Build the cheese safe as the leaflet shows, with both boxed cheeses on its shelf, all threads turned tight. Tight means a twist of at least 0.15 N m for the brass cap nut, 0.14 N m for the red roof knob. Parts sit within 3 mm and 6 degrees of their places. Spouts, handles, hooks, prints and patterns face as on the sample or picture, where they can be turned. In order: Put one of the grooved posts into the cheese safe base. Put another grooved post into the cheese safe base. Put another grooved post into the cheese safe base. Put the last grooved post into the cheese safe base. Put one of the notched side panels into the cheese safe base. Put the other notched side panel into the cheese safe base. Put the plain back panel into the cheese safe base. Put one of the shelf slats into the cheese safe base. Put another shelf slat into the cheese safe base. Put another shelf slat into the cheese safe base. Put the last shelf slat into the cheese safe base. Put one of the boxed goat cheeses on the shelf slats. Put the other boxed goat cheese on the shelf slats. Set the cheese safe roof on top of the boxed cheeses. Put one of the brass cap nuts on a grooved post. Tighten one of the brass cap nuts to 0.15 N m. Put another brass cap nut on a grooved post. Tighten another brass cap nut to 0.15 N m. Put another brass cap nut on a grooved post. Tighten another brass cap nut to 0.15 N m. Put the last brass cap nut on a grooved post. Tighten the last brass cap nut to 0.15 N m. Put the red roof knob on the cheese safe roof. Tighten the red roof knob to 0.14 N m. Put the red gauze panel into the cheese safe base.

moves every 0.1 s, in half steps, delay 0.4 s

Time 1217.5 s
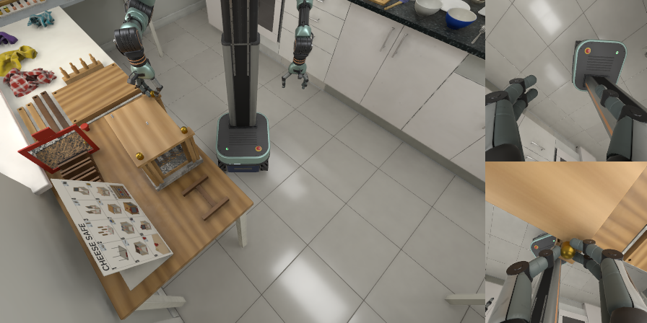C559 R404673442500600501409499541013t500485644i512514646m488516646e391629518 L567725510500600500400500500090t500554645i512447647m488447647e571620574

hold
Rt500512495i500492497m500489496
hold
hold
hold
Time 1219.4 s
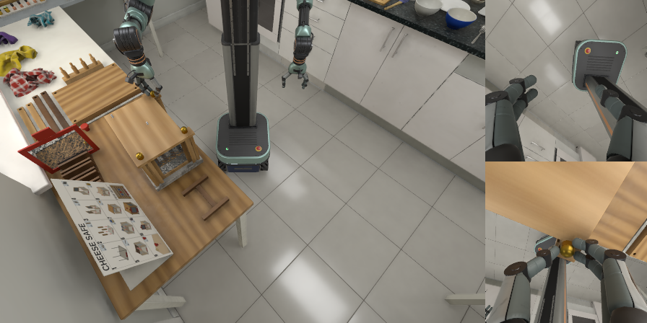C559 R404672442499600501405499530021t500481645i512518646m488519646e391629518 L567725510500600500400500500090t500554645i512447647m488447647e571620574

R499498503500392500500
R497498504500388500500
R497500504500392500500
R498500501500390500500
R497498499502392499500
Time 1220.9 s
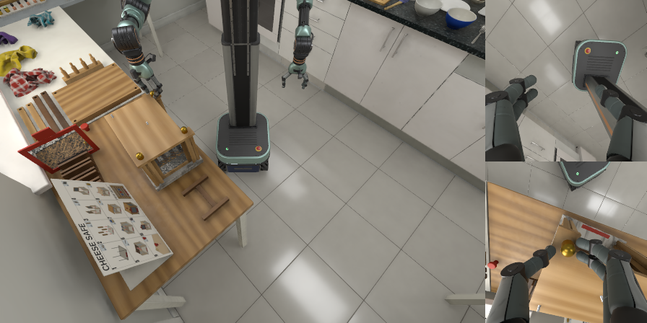C559 R403672442501600500594499466031t500476646i512523646m488523646e388627519 L567725510500600500400500500090t500554645i512447647m488447647e571620574

R502498499500392500500
R502498499498392501500
R502498499498390501500
R503498501500396500500
R503498501500434500500
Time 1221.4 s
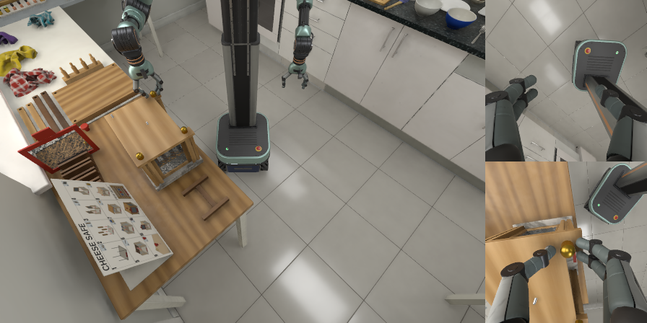C559 R403672442501600501583499555031t500476646i512523646m488523646e389628518 L567725510500600500400500500090t500554645i512447647m488447647e571620574

R503498501500478500500
hold
hold
hold
hold
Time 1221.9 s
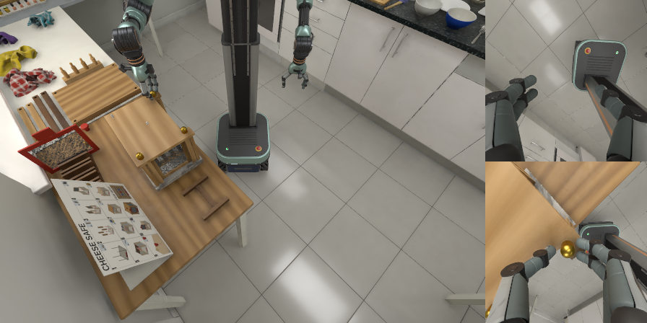C559 R403672442500600501500499600031t500476646i512523646m488523646e390628518 L567725510500600500400500500090t500554645i512447647m488447647e571620574

R500500500
hold
R500500500
R501500502
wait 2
R499500503500504500500t500505500i500495500m500496500
R499500503500506500500
Rt500505500m500496500
Rt500505500i500495500m500496500
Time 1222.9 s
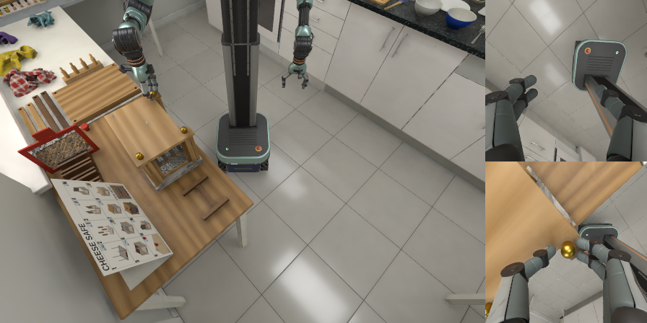C559 R403673442500600501498499600031t500476646i512523646m488523646e390629518 L567725510500600500400500500090t500554645i512447647m488447647e571620574

Rt500504500i500496500m500496500
R501498502500508500500m500496500
R501498502500546500500t500504498i500498499m500498499
R498498501500586500500t500510496i500494498m500494498
R496498502500606500500t500515493i500490496m500490496
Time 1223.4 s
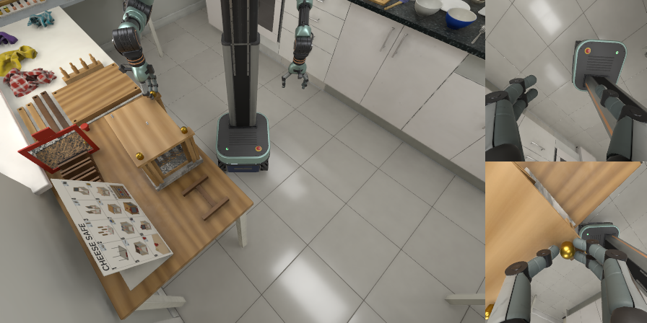C559 R403673442500600501501499600020t500482646i512518646m488519646e390628518 L567725510500600500400500500090t500554645i512447647m488447647e571620574

R497498504500610500500
R499498503500610500500i500490496m500489496
R500498504500610500500t500513495i500489496
R500496504501610502500
R500496504501612502500
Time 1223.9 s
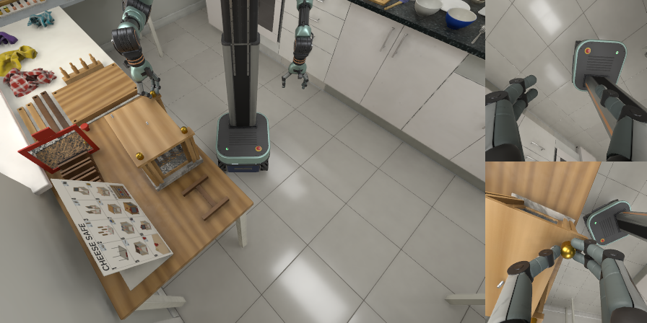C559 R403673442501600500552499585014t500485645i512515646m488517646e389628519 L567725510500600500400500500090t500554645i512447647m488447647e571620574

R499498503500612500500
R500498504500610500500
R500496504500610500500
R501498502500612500500t500511495i500490496
R501498502500608500500i500490497m500490497
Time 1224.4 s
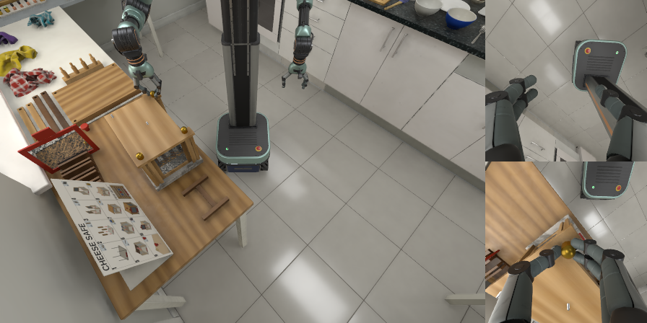C559 R403673443500600500600500498014t500485645i512515646m488517646e388627519 L567725510500600500400500500090t500554645i512447647m488447647e571620574

R501496502500604500500t500511496i500491497
R501498502500582500500m500491497
R498500501500486500500t500510496
hold
hold
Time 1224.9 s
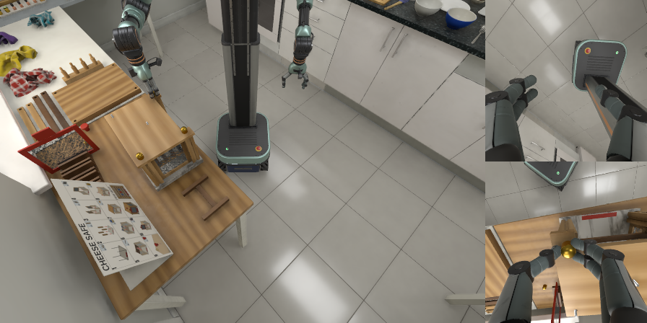C559 R403673443501600500550499413013t500485645i512515646m488516646e388627520 L567725510500600500400500500090t500554645i512447647m488447647e571620574

hold
hold
R500500500i500493497
hold
hold
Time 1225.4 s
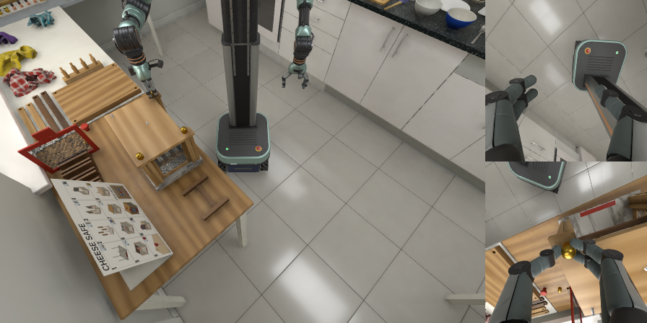C559 R404673443501600500538499407013t500486645i512514646m488517646e388627520 L567725510500600500400500500090t500554645i512447647m488447647e571620574

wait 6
R500498500501492502500t500505498i500497499m500495498
R498498501501484502500t500501500i500499500m500499500
R497498499500484500500t500499500i500501500m500501500
R498498501500486500500t500498500i500502500m500503500
R500498500500488500500t500497500i500503500m500504500
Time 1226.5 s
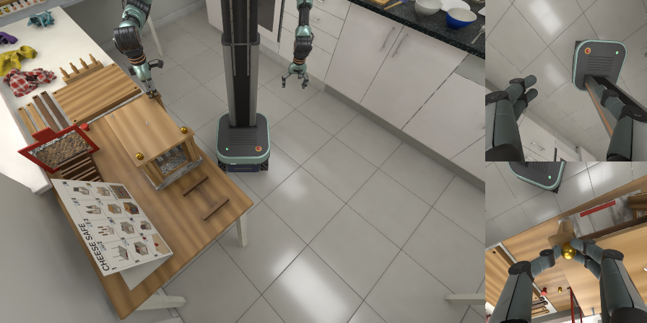C559 R404673443501600500538500408013t500486645i512514646m488517646e388627520 L567725510500600500400500500090t500554645i512447647m488447647e571620574

R500498500500488500500t500493500i500506500m500507500
R500498500500488500500t500493500i500507500m500505500
R501500502500488500500i500505500m500502500
Ri500502500
Rm500499500
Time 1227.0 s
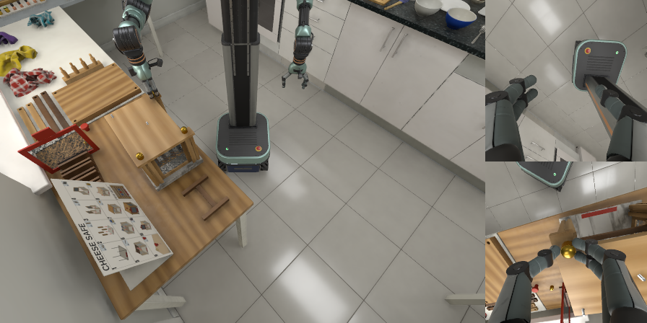C559 R403673443500600500550500413020t500482645i512518646m488521646e388628520 L567725510500600500400500500090t500554645i512447647m488447647e571620574

hold
hold
R500498500500502500500t500508500i500492500m500492500
R499498498500504500500t500503500i500499500m500499500
Rt500510497i500492498m500492498
Rt500505500i500495500m500495500
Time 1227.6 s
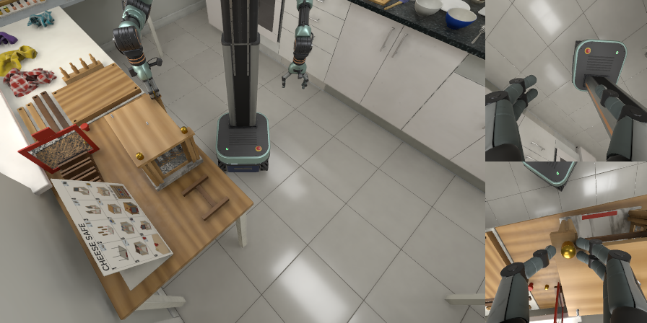C559 R403673443500600500556500417031t500476645i512523646m488524647e389628520 L567725510500600500400500500090t500554645i512447647m488447647e571620574

Ri500496500m500496500
Rt500498501i500501501m500501501
Rt500508496i500494497m500494497
R501498502500506500500t500518491i500486494m500487494
R501498502500526500500t500523488i500482492m500483492
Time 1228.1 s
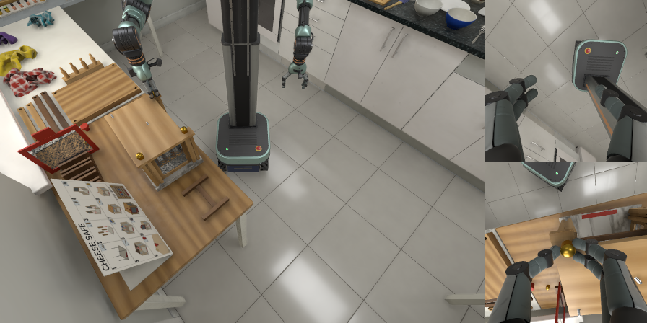C559 R403673443500600500554500416017t500484645i512517646m488517646e389628519 L567725510500600500400500500090t500554645i512447647m488447647e571620574

R501498502498548501500m500484494
R503496501498556501500i500482493
R503496501500556500500
R503496501500544500500
R502498499500530500500i500483493
R500498500501522502500
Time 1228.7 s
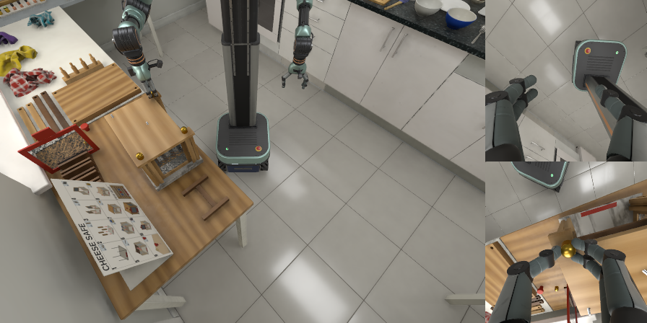C559 R403673443500600500537500407012t500486644i512516645m488514645e388628520 L567725510500600500400500500090t500554645i512447647m488447647e571620574

R500498500501520502500
R498498501500520500500i500485494m500483493
R497498499500520500500
R497498499500520500500
R497498499500520500500
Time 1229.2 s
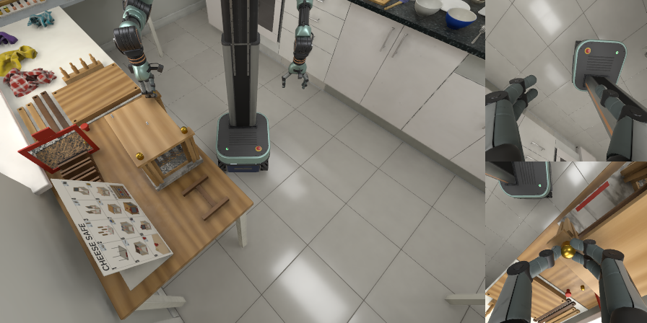C559 R404673443500600500502500400012t500486644i512514645m488515646e389628520 L567725510500600500400500500090t500554645i512447647m488447647e571620574

R498500501500492500500
Ri500487494m500481492
hold
hold
hold
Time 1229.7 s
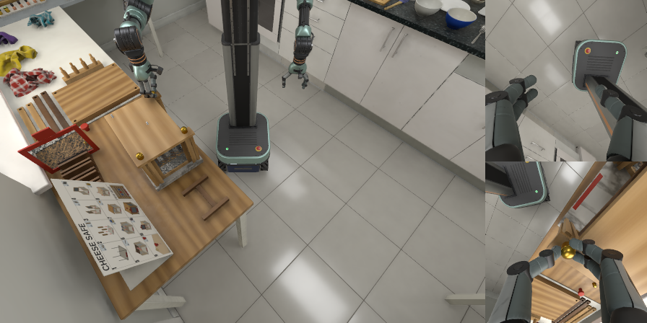C559 R404673443500600500484500401012t500486644i512513645m488516646e390628520 L567725510500600500400500500090t500554645i512447647m488447647e571620574

R498498501500492500500t500511496i500493498m500490497
R498498501500484500500t500499500i500499500m500499500
R498498501500482500500t500499500i500501500m500501500
R498498501502484499500t500498500i500502500m500503500
R498498501502488499500t500497500i500503500m500504500
R498500501500496500500t500494500i500507500m500506500
